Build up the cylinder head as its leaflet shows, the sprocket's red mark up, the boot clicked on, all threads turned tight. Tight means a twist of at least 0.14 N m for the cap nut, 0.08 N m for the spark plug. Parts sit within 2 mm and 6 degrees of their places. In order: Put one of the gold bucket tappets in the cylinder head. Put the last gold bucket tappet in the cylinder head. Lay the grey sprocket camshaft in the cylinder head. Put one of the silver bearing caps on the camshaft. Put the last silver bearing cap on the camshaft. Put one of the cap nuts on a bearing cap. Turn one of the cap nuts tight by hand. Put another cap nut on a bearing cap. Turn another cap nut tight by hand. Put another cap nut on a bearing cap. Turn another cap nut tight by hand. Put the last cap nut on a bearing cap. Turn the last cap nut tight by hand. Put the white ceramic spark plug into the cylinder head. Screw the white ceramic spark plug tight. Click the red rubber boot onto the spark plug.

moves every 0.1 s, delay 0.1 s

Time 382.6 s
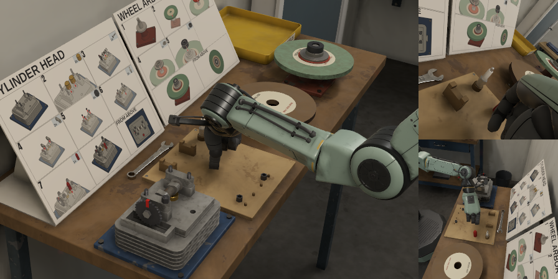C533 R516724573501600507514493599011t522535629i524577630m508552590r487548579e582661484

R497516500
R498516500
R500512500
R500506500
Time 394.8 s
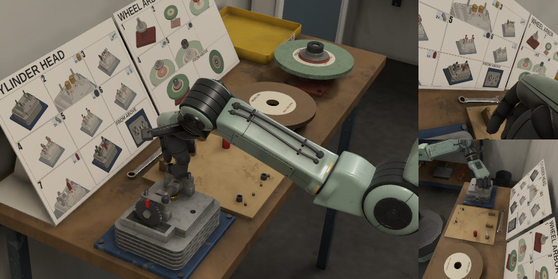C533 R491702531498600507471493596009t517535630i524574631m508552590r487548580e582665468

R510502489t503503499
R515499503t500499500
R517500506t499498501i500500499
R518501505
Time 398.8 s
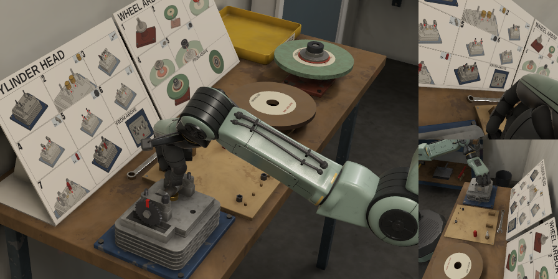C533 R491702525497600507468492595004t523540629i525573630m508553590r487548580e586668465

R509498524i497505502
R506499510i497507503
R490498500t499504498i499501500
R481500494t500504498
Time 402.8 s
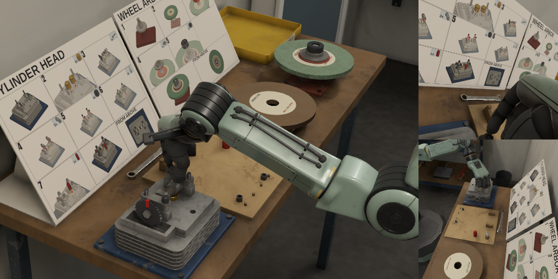C533 R493703531498600507471493595006t523539629i524574630m508553590r487548580e585667467

R497500497i500499500
R505498499
R512495504
R508496509
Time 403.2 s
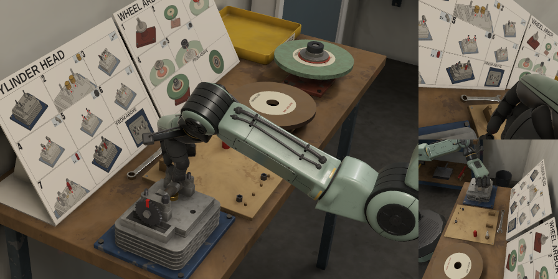C533 R493702530498600507471493595005t522539628i524574631m508552590r487548580e585667466

R498498511
R491499505
R489500497
R486500495
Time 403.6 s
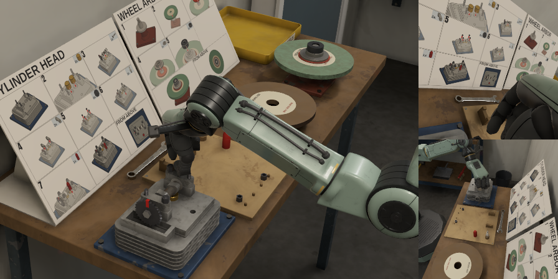C533 R494701533498600507471493595007t520538629i524574631m508552590r487548580e585666467

R484499496
R492501488t504505499
R503504481t504506499
R511502489t501502499
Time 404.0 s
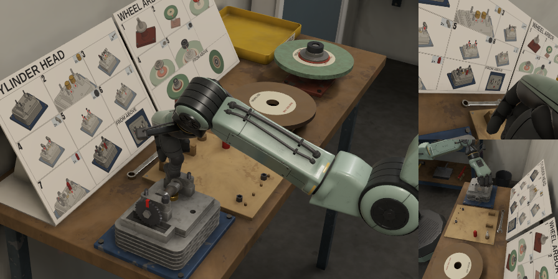C533 R490701529498600507471493595006t522538629i524574631m508552590r487548580e582665467

R514499501t499499500
R518500505
R522500507i499497498
R515500515i500493497
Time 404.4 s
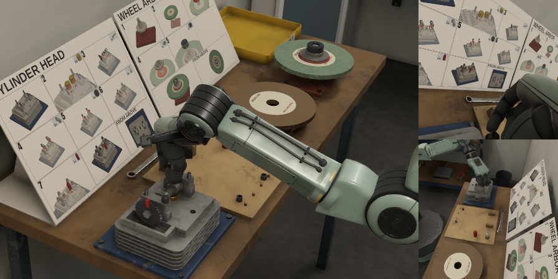C533 R494702527498600507470493595008t522539629i523579632m508552590r487548580e587668465

R498499520i501494498
R487499511i500499500
R484501498
R485501495i500501501
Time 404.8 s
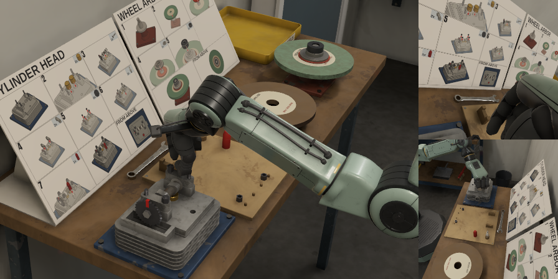C533 R495701533498600506471493595005t521539629i524572630m508552590r487548580e585666468

R485500494t506500501
R490501484t509501501i500501500
R497503475t511502500
R505503485t507502499
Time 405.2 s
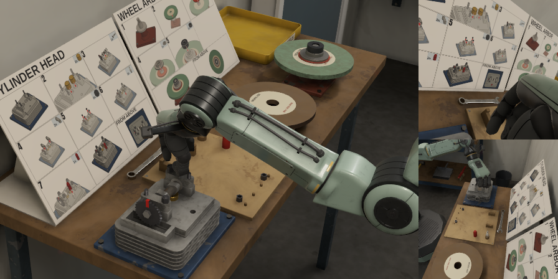C533 R491701530497600506471493595007t518537629i524573631m508552590r487548580e583666467

R513501501t501501500
R519500507t499500500i500497499
R522500508t498500500
R518500519
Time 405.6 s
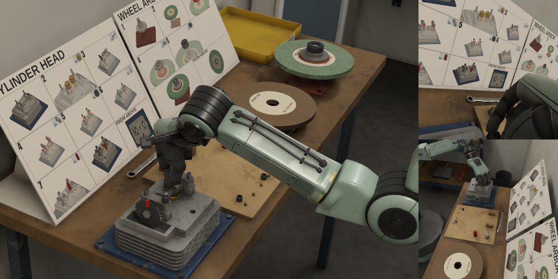C533 R491702526497600507469493595006t524539629i525575631m508552590r487548580e586667465

R513499529i498497499
R509498522
R495498503i499500500
R484501495i500501500
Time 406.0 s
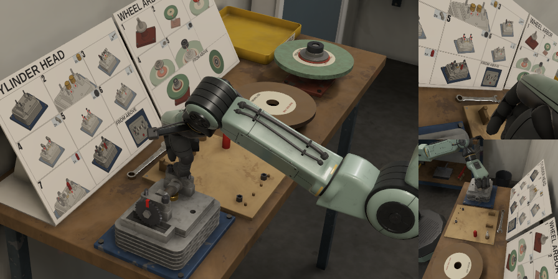C533 R495701533498600507471493595006t522538629i524572630m508552590r487548580e585666468

R481502492
R489502482
R498503475t512501501
R505502485t510502500
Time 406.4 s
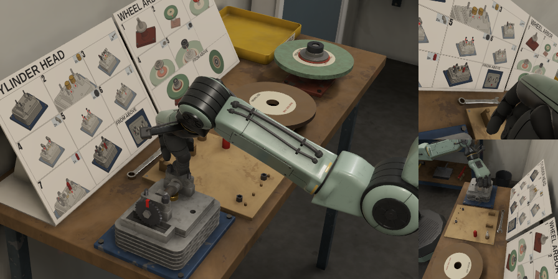C533 R491701530498600506471493595006t515538629i524573630m508553590r487548580e583666467

R512501500t502501500
R518501506t499500500
R522501508i499496499
R518501517i499495499
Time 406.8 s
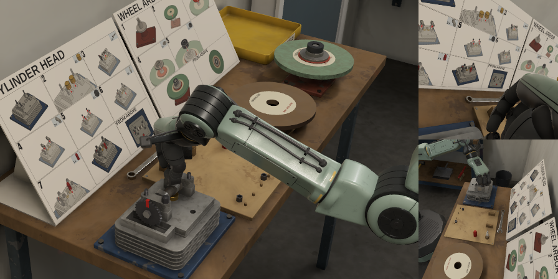C533 R492701526497600507469492595007t523539629i525579632m508552590r487548580e587668465

R505499522i500492498
R491499513i500498499
R484501498i500501500
R484501494
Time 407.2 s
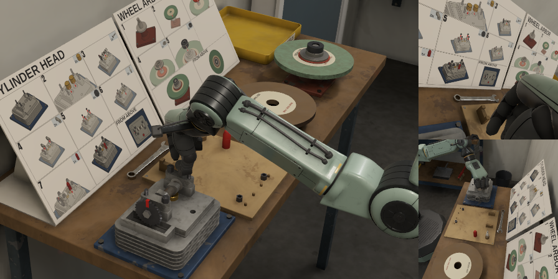C533 R495701533498600506471493595004t523539629i524572630m508552590r487548580e585666468

R484501494
R490502484
R497503475t510502500
R505503485t508502499
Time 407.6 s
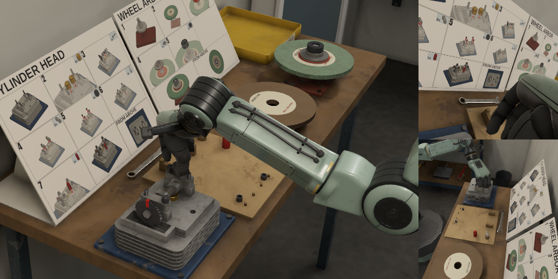C533 R491701530497600506471493595007t517537629i524573631m508553590r487548580e583666467

R512501500t502501500
R519500506t499500500
R522500509
R518500519i499498499
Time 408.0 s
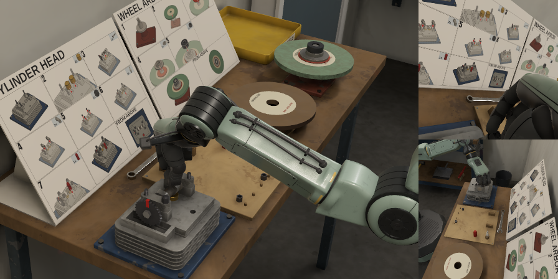C533 R491702525497600507469492595005t524539629i525575631m508553590r487548580e586667465

R512500529
R509499523i498503501
R506499511i497507503
R492500501i499502501
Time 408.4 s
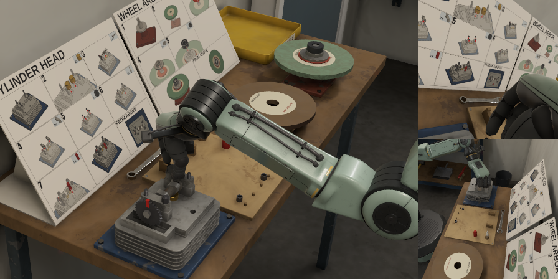C533 R493702532499600507470493595008t523536630i524572630m508553590r487548580e584666467

R483501495t501504498
R488502485t503505498
R500502479
R511502489t501502499
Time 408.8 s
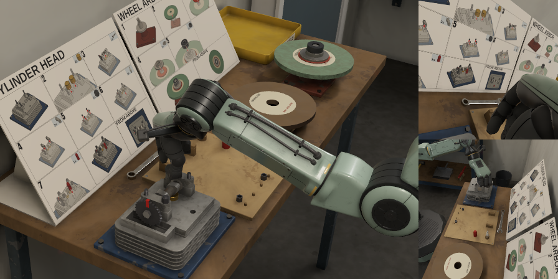C533 R490702529498600507471493595006t522538629i524574631m508553590r487548580e582666467

R515499503t500499500
R519500507
R522500508i499499499
R514500511i499499499
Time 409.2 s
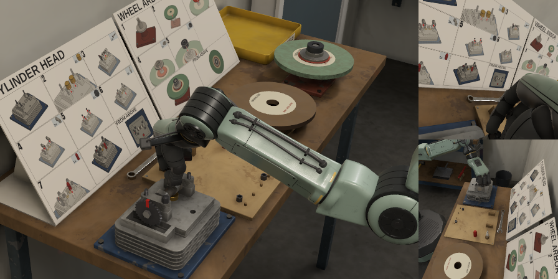C533 R491702525497600507469493595005t522539628i525574631m508553590r487548580e586667465

R506500517
R506499515
R507499510i498504502
hold
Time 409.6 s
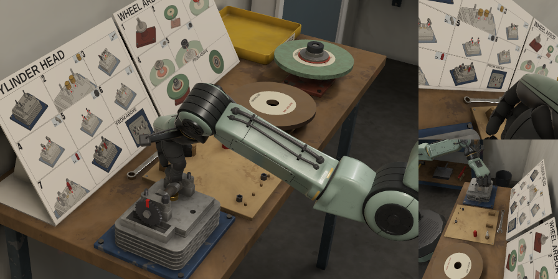C533 R492702530499600507470493595005t522539628i524572630m508553590r487548580e584666466

R498500498
R498500497
R506500502
R513500507
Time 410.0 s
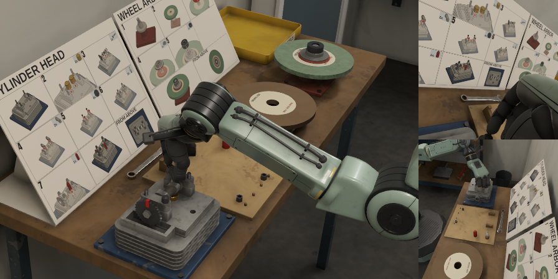C533 R493702530498600507471493595005t522539628i524573630m508553590r487548580e585667466

R509499511
R499499512
R492500505
R488501497
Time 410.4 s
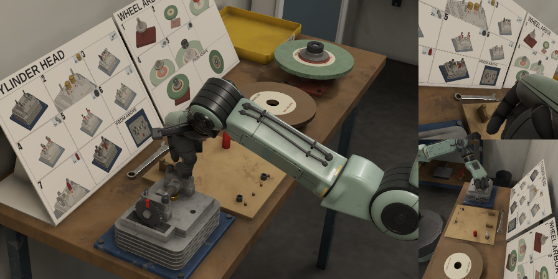C533 R496702533498600507471493595005t523539628i524573631m508553590r487548580e586667467

R486500496
R485500495t504501501
R490501485t507501501
R497503477
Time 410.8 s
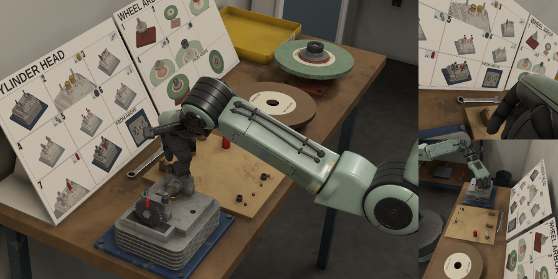C533 R493702533498600507471493596006t515538628i524573631m508553590r487548580e583666468

R503502484t511503500
R511500500t502501500
R518500504t499500499
R518500504i501495498
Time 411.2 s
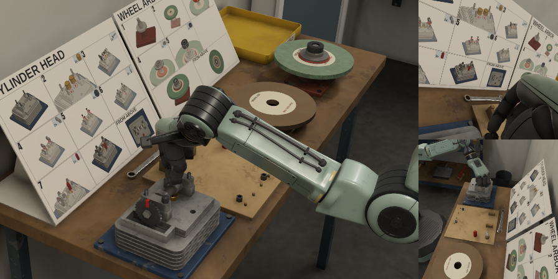C533 R493703528498600507471493595006t525540629i523577632m508553590r487548580e586667465

R506500511
R493499519t499500500i500498499
R488500513i500501500
R487501501
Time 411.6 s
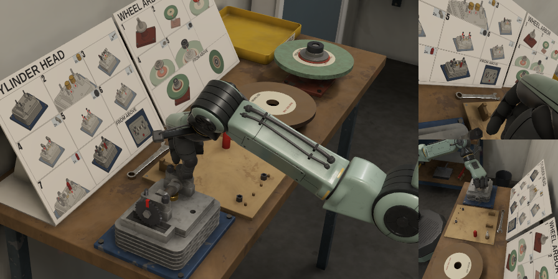C533 R496702532498600507471493595005t523539628i524573630m508552590r487548580e586667467

R487499496
R485499495
R490500485t507501500
R497502476t510502500
